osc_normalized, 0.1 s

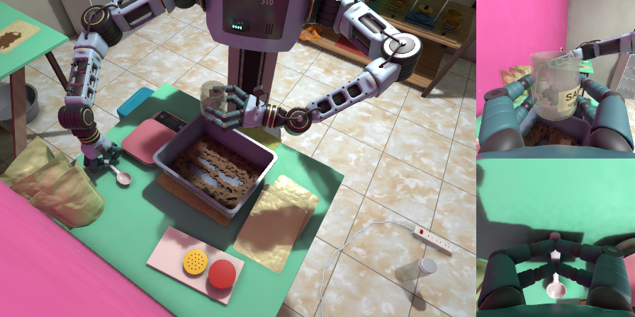R 528 -416 -3, 7 11 -99, -85 53 0, 0, tips 19 -7 108, 19 7 108, -19 7 107, -19 -7 107. L 456 -59 288, -8 -100 0, -100 8 0, 56, tips 19 36 131, 19 -37 131, -19 -38 131, -19 37 131. Base. Camera 965 55 828, -55 -4 -84, -15 99 5

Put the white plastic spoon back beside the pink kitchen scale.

[0.000, 0.000, 0.005, 0.000, 0.000, 0.007, 0.61, 0.000, -0.036, 0.006, 0.000, 0.034, 0.006, 0.000, 0.035, 0.005, 0.000, -0.035, 0.005, 0.000, 0.000, 0.000, 0.000, 0.000, 0.000, 0.26, 0.000, 0.000, 0.000, 0.000, 0.000, 0.000, 0.000, 0.000, 0.000, 0.000, 0.000, 0.000, 0.000, 0.000, 0.000]
